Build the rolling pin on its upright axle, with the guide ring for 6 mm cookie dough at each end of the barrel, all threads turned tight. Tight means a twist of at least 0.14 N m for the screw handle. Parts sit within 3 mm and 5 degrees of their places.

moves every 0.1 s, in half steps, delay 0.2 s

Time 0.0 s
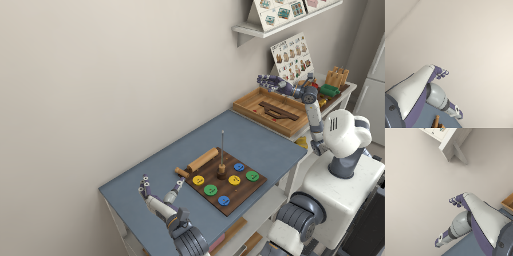C537 R581654538403491476477486596096t515488623i521606624m504606625r487607622l472604602e663739513 L469650385508497600600503492096t515512623i521394624m504394625r487393622l472396602e521727312

hold
R500498500 L500498500
R500490500e500490500 L500490500e500490500
R500480500e500480500 L500480500e500480500
R500468500e502468499 L500468500e500468500
R500460500e500460500 L500460500e500460500
R500452500e499452503 L500452500e497452499
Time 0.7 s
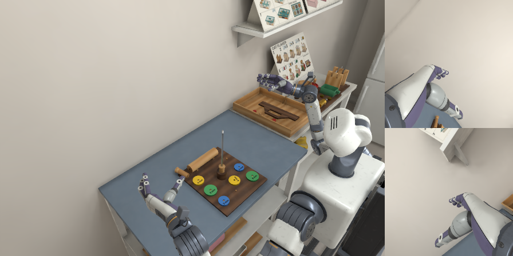C537 R581651538403491476477486596096t515488623i521606624m504606625r487607622l472604602e663735513 L469647385508497600600503492096t515512623i521394624m504394625r487393622l472396602e521723312

R500448500e498450505 L500448500e496450500
R500448500e498450505 L500448500e496450500
R500452500e499454503 L500452500e498454501
R500456500e500456500 L500456500e500456500
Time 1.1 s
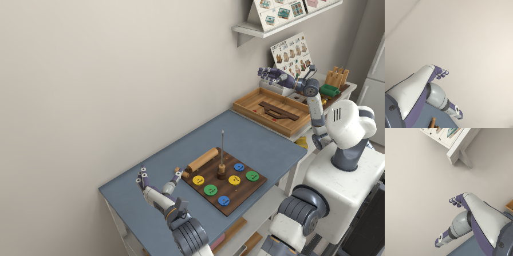C537 R581641538403491476477486596096t515488623i521606624m504606625r487607622l472604602e663725514 L469637385508497600600503492096t515512623i521394624m504394625r487393622l472396602e520713312

R500456500e500456500 L500458500e502456499
R500460500e501460497 L500460500e502458499
R500458500e502458499 L500458500e500458500
R500458500e502458499 L500458500e500458500
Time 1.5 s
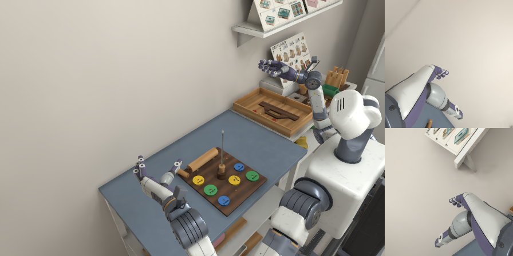C537 R581632538403492476477486596096t515488623i521606624m504606625r487607622l472604602e663716514 L469628385508497600600503492096t515512623i521394624m504394625r487393622l472396602e520704312

R500456500e500456500 L500456500e500456500
R500458500e499458498 L500458500e500458500
R500456500e500458500 L500456500e500456500
R500458500e499458498 L500458500e500458500
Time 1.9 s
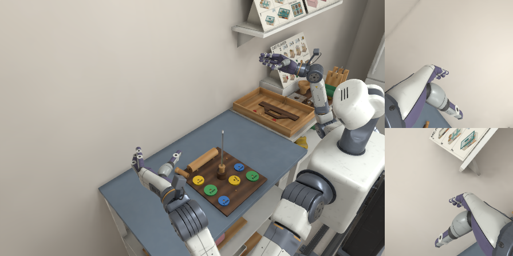C537 R581623538403492476477486596096t515488623i521606624m504606625r487607622l472604602e663707514 L469619385508497600600503492096t515512623i521394624m504394625r487393622l472396602e520695312

R500456500e500456500 L500456500e500456500
R500458500e500458500 L500456500e500458500
R500458500e502458499 L500458500e500458500
R500458500e500458500 L500458500e500458500
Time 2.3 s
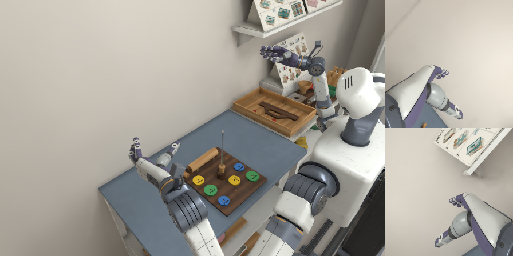C537 R581614538403492476477486596096t515488623i521606624m504606625r487607622l472604602e663698514 L469610385508497600600503492096t515512623i521394624m504394625r487393622l472396602e520686312

R500458500e500460500 L500460500e500460500
R500458500e500458500 L500458500e500458500
R500458500e500458500 L500458500e500458500
R500460500e499460498 L500460500e502460499
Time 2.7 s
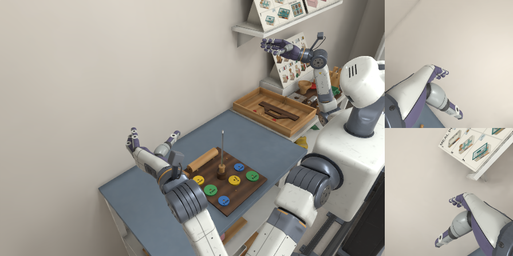C537 R581606538403491476477486596096t515488623i521606624m504606625r487607622l472604602e663692514 L469603385508497600600503492096t515512623i521394624m504394625r487393622l472396602e520680312

R500460500e501460497 L500460500e503460501
R500466500e504464494 L500464500e505464502
R500472500e503470492 L500472500e505472502
R500484500e500484496 L500486500e504484500
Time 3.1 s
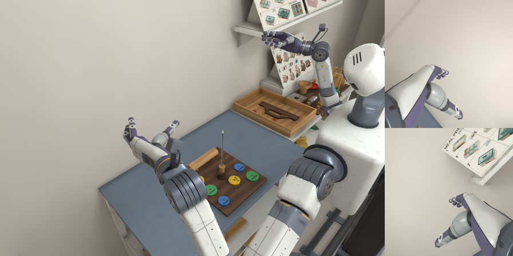C537 R581597538403491476477486596096t515488623i521606624m504606625r487607622l472604602e663681514 L469593385508497600600503492096t515512623i521394624m504394625r487393622l472396602e521669312

L500494500
hold
hold
hold
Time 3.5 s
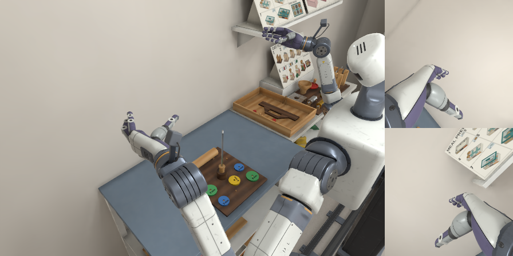C537 R581594538403491476477486596096t515488623i521606624m504606625r487607622l472604602e663679513 L469591385508497600600503492096t515512623i521394624m504394625r487393622l472396602e521667312

hold
B500500501
B500498508
B500494520
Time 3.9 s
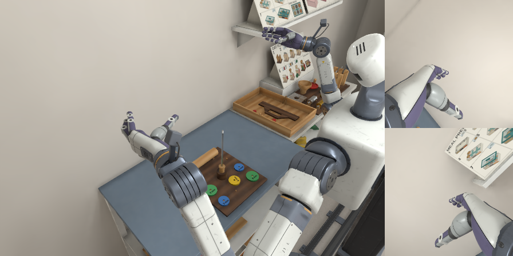C537 R581594538403491476477486596096t515488623i521606624m504606625r487607622l472604602e663679513 L469590385508497600600503492096t515512623i521394624m504394625r487393622l472396602e521667312

B500490534
B500486545
B499483556
B498481564
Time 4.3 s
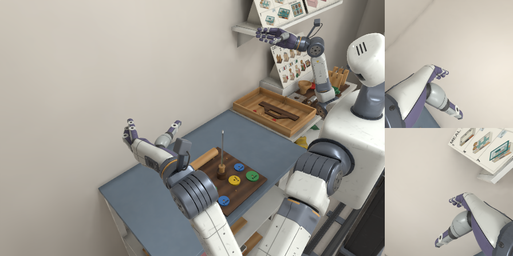C537 R570594536406492467468486594096t515488623i521606624m504606625r487607622l472604602e655679519 L473591373499497600600503501096t515512623i521394624m504394625r487393622l472396602e532667306

B497479570
B496478573
B495477576
B493478577
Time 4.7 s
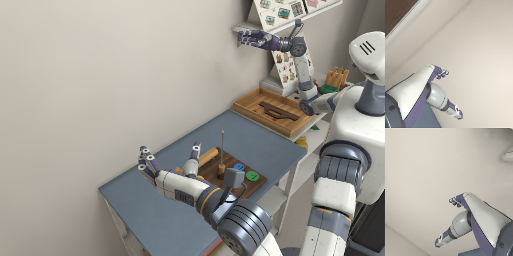C537 R552594529413492451452486587096t515488623i521606624m504606625r487607622l472604602e641679526 L485591351481497598598503519096t515512623i521394624m504394625r487393622l472396602e551667296

B491479574
B491480570
B492483563
B492486554
